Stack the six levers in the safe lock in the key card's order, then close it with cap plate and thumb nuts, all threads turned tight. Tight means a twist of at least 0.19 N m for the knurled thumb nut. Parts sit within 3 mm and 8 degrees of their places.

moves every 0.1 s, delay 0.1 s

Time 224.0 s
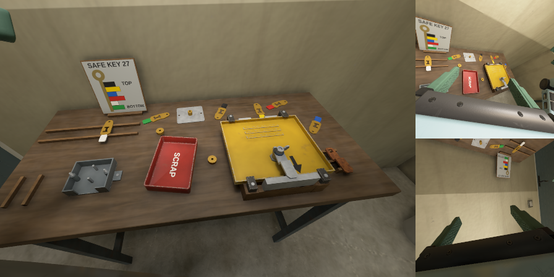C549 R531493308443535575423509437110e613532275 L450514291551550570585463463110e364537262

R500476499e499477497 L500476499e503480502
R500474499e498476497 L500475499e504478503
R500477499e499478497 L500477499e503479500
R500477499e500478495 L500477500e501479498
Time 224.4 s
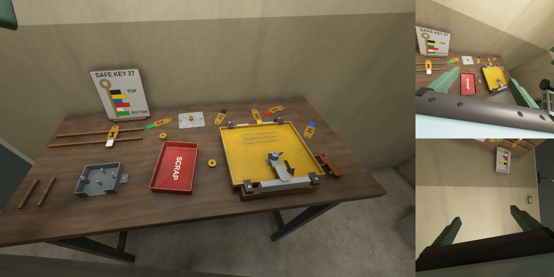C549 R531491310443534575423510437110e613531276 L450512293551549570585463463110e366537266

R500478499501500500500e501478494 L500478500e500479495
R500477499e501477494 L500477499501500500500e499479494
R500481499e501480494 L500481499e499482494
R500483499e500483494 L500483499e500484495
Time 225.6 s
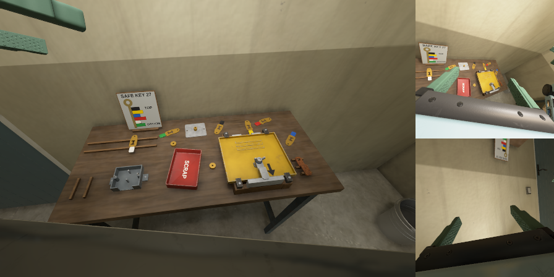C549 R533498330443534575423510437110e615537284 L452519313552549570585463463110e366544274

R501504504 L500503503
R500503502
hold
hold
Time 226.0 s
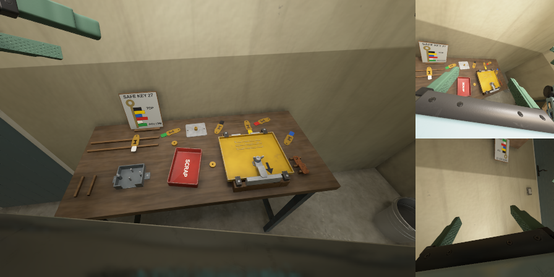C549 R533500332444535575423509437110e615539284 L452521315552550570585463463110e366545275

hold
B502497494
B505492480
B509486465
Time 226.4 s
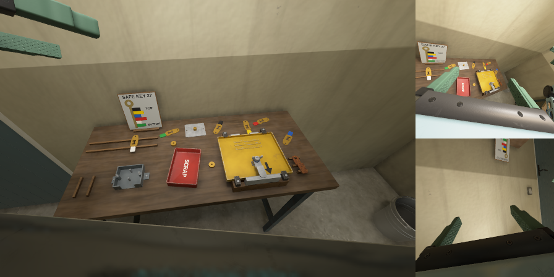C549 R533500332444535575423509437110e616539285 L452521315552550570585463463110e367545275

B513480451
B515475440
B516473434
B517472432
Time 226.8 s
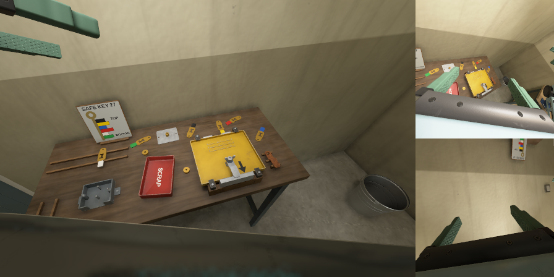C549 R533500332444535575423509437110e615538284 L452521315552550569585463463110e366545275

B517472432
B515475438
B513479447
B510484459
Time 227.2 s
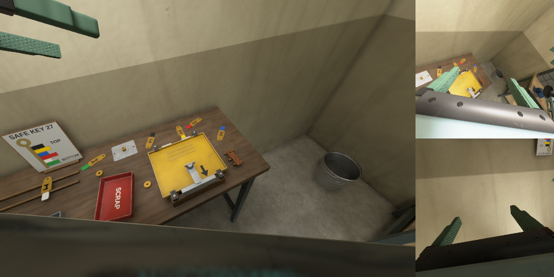C549 R533500332443535575423509437110e614538284 L452521315551550570585463463110e366545274

B506490474
B502496490
hold
hold
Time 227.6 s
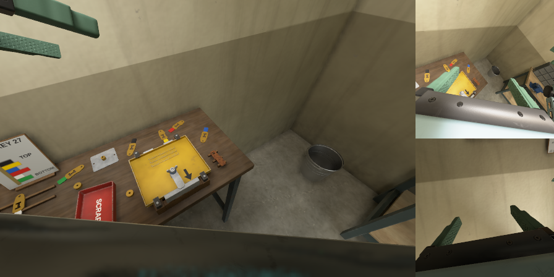C549 R533500332443535575423509437110e615539285 L452520315551550570585463463110e366545275

hold
hold
hold
hold
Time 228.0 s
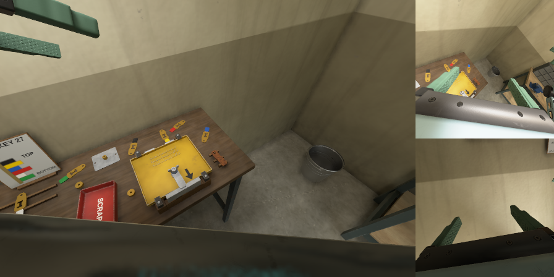C549 R533500332443535575423509437110e615538284 L452520315551550570585463463110e366545275

hold
L496502509502500496460
L491504521503499493460
L482506531505497490460
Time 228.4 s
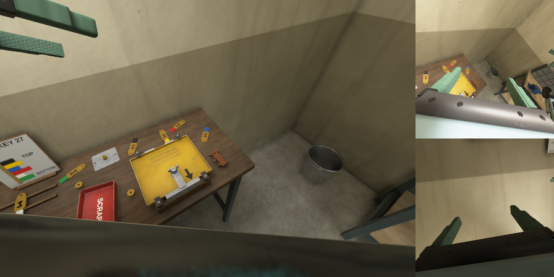C549 R533500332443535575423509437110e615538285 L450521319554546571584460463087e364548271

L474507538507495488460
L466509539509492492464
R500500500 L460509537509490496500
L457510534508488501500
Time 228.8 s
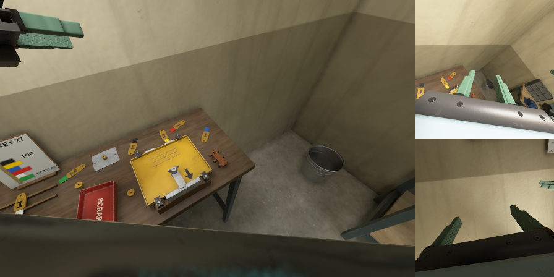C549 R533500332443535575423509437110e615538285 L436525336550530581582453467037e356550252

L457510532506487506500
L464511533504487510500
L475513535503488513500
L495521537502491513500
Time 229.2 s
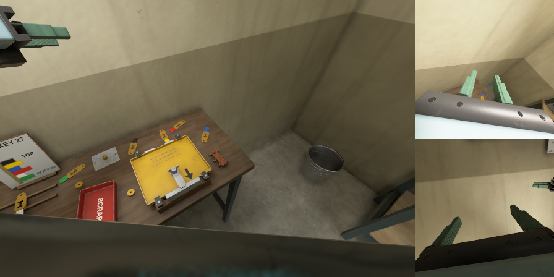C549 R533500332444535575423509437110e615539285 L420530351530529591592468480037e357553253

L512528535501494512500
L517537529502497508500
L511542520505498504500
L494545507508497501500e491505476
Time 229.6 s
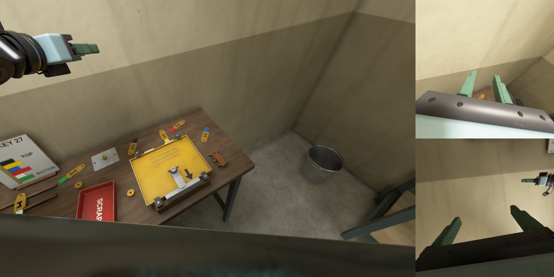C549 R533500332444535575423509437110e614538284 L425546364520528594597480485037e363565264

L480542496510497499500e479481459
L475533488510499499500e479469457
L477526485507500500500e484466464
L479521485506499500500e489463473
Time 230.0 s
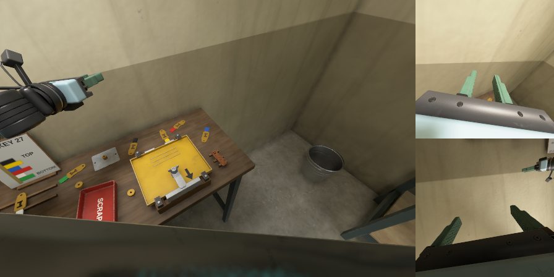C549 R533500332443535575423509437110e615539285 L415561360518515597597482485037e356554248

L480523484505499501500
L481522483505500502500
L481522482505501502500
L480528479503503503500
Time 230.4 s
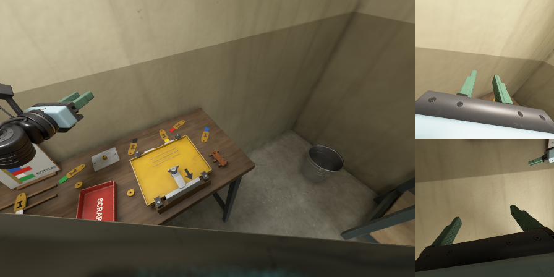C549 R533500332443535575423509437110e615539285 L407572352518509598598485484037e354539241

L479534477502505505500
L479538478500509507500
L479541481496512508500
L477538484493514508500
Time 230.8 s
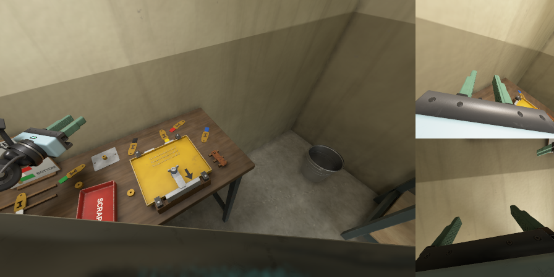C549 R533500332443535575423509437110e615539285 L397589343529513595596495472037e354532238

L474532487491515507500e502488502
L470525488489514507500e504483507
L467521488488514508500e505482511
L464519485488512508500
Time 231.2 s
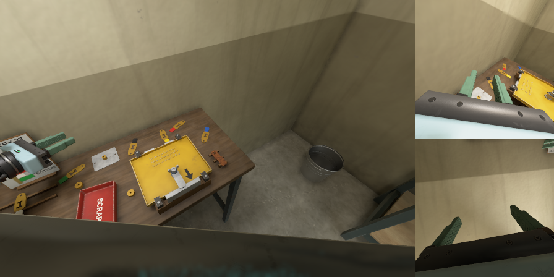C549 R533500332444535575423509437110e615538285 L383601337546531584588500452037e356526240

L461518480487510508500
L463517478488509507500
L469515479490507507500
L478512484493504505500
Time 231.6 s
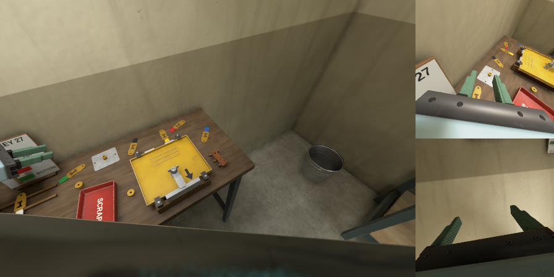C549 R533500332444535575423509437110e615539285 L367609328551550570581500441037e358520246

L486507489495502503500
L493504494
hold
hold
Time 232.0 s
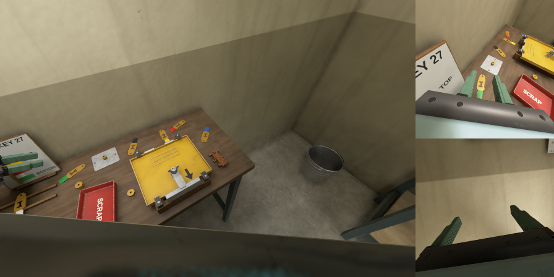C549 R533500332443535575423509437110e615538285 L363611325551554567580500439037e359519248

hold
L500511500500500500494
L501525500
L502540499500499501500
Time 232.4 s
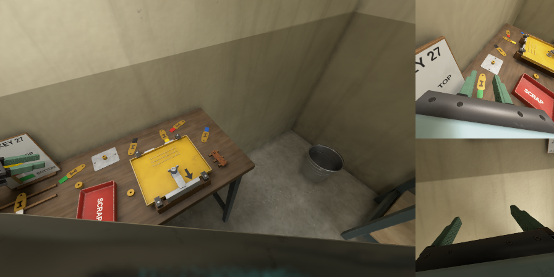C549 R533500332443535575423509437110e615539285 L364616325551554567579500439031e357524248

L503547499
L503545499
L502538499499499500500
L501527500
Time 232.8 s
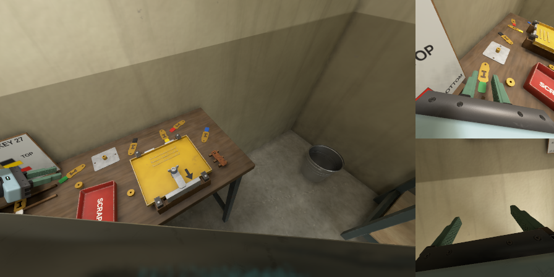C549 R533500332444535575423509437110e615538285 L365635324550555567580500440031e354544243

L501517501
L501508501
hold
hold
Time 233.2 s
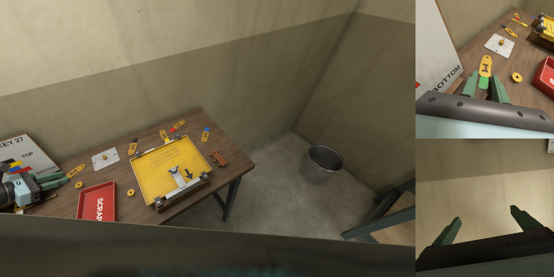C549 R533500332443535575423509437110e615538285 L365640325550555567580500441031e354551240

L500500500500500500469
hold
hold
hold
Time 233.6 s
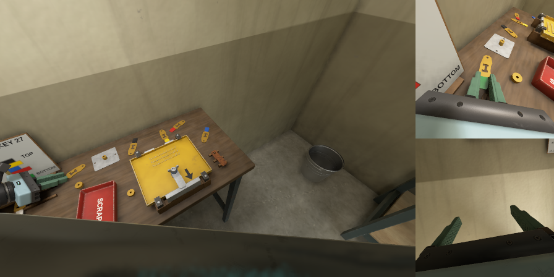C549 R533500332443535575423509437110e615538285 L365640325550555567581500441018e354551240

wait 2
L500492500
L500482500
L501476500
L501475500
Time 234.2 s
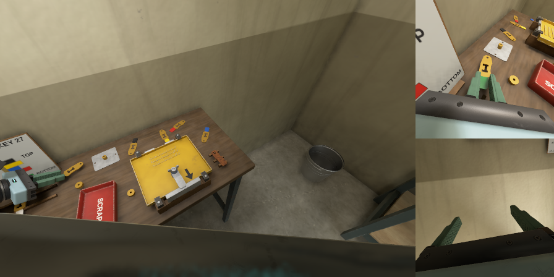C549 R533500332444535575423509437110e615538285 L365633325549555567581500441018e354541245

L500480500
L499487500
L500494500
L500498500
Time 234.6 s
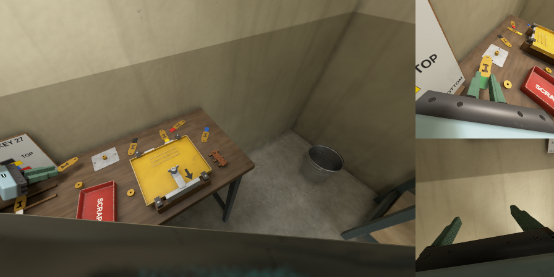C549 R533500332443535575423509437110e615539285 L365627325550555567580500441018e355533247

hold
hold
L510497499
L521493498
L533489498
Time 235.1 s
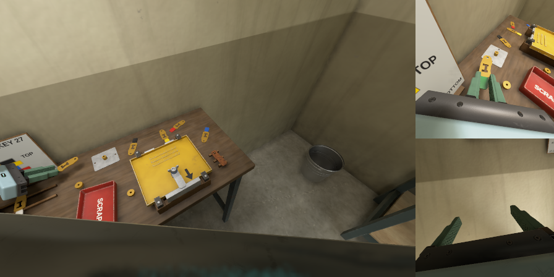C549 R533500332444535575423509437110e615538284 L368626324550555567580500441018e356531247

L540488497
L539488497
L533490497
L524493498
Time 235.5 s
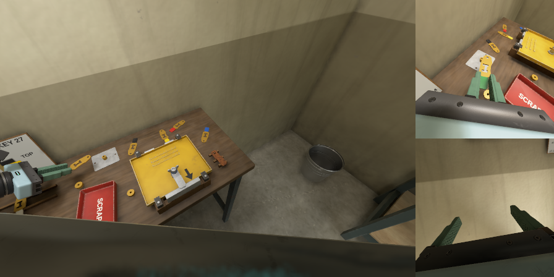C549 R533500332443535575423509437110e615538285 L384621323549555567581500441018e357525245

L515496498
L507498499
hold
L500499500
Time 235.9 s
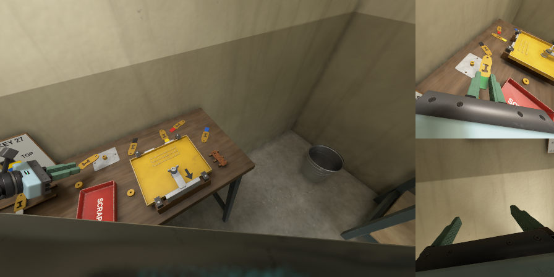C549 R533500332443535575423509437110e615539285 L390620323550555567580500440018e357524245

hold
L500500500
B499502506
B499505516
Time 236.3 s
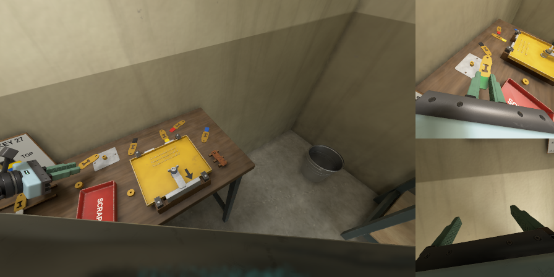C549 R533500332443535575423509437110e614538285 L390619323550555567580500440018e356524244

B498508527
B497511536
B496514546
B495517555
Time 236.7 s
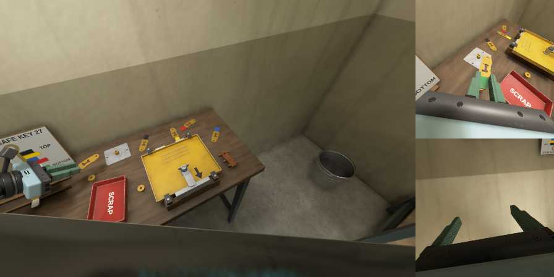C549 R533500332443535575423509437110e612538287 L390620322550555567580500440018e355524241

B494519562
B493521568
B493522573
B493522576
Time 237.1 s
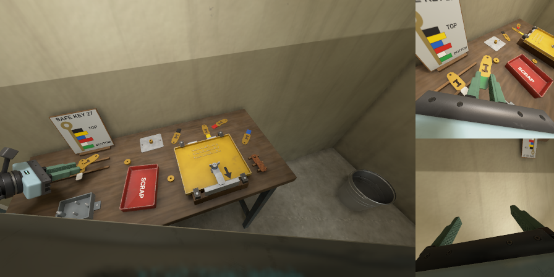C549 R533500332443535575423509437110e612538288 L390620322550555567580500440018e355524240

B492523578
B492523577
B493523576
B493522573
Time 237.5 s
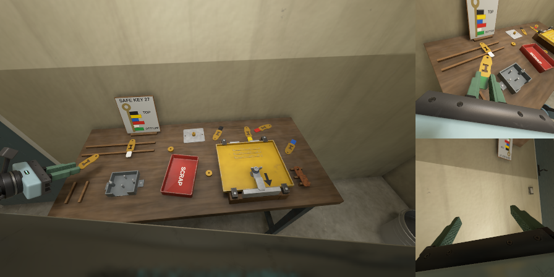C549 R533500332443535575423509437110e611538288 L390620322550555567580500440018e355524240

B494520567
B494518561
B495516554
B496514546
